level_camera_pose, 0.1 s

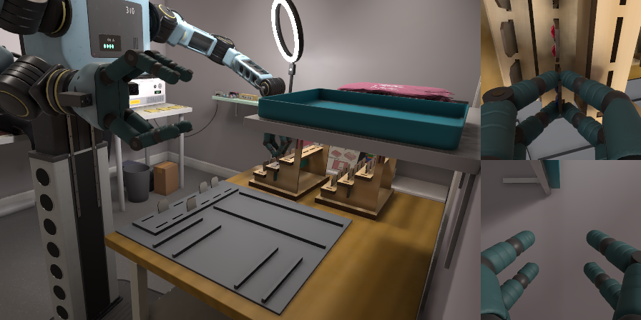R -76 66 410, 96 1 -27, 0 -100 0, 48, tips 18 -32 131, 19 32 131, -19 32 131, -19 -32 131. L 152 334 1123, 17 98 -13, 76 -22 -62, 0, tips 19 6 131, 19 -8 130, -19 -7 131, -19 7 130. Base. Camera 470, 2 31 95, 100 -5 0
R481517353596501473500400500048t500500500i500500500m500500500r500500500 L538583531517598487576478438000t500500500i500500500m500500500r500500500 B500500500

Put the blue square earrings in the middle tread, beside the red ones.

R481517352596501473500400499048m500501500 L538584531517598487576478438000t500491496i500514494m500516492r500486493
